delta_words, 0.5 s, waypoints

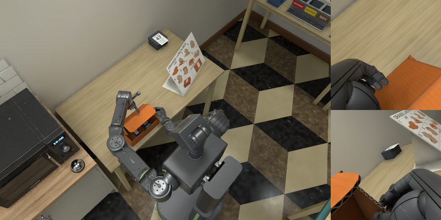R -115 1524 842, -87 31 38, 40 0 92, 0, tips 14 32 104, 18 44 105, 4 44 105, -11 43 101, -23 43 92. L -214 1432 803, 44 86 -26, 50 -48 -72, 64, tips 13 -1 104, 17 -77 106, 3 -77 105, -11 -77 102, -23 -78 90. Base. Camera 2437, -2 87 48, 100 2 0

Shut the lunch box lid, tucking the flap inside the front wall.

R right 0 tipaway 0 open 1t500499500i500501500m499501500r500502500l500500500 L right 21 down 28 near 18 tipaway 7 ccw 2 tipleft 5 close 1t500500500i500500500m500501500r500500500l500500501 B500500500
